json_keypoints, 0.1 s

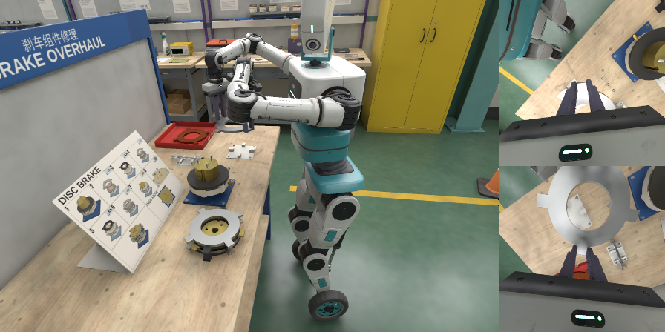R 438 -226 188, -1 0 -100, 80 60 0, 24. L 322 -73 188, 0 0 -100, 80 60 0, 24. Base. Camera 394 1034 707, -5 -84 -54, -99 9 -6
{"right": {"points": [439.1, -226.5, 307.6, 420.8, -239.3, 187.7, 455.7, -212.8, 187.6]}, "left": {"points": [322.4, -72.8, 308.4, 339.4, -59.3, 188.4, 304.5, -85.8, 188.4]}, "base": [0.0, 0.0, 0.000]}

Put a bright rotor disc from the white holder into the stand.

{"right": {"points": [438.6, -224.9, 308.5, 430.4, -231.2, 188.6, 446.2, -219.0, 188.5]}, "left": {"points": [321.4, -71.0, 310.4, 329.4, -65.5, 190.4, 313.5, -77.6, 190.4]}, "base": [0.0, 0.0, 0.108]}
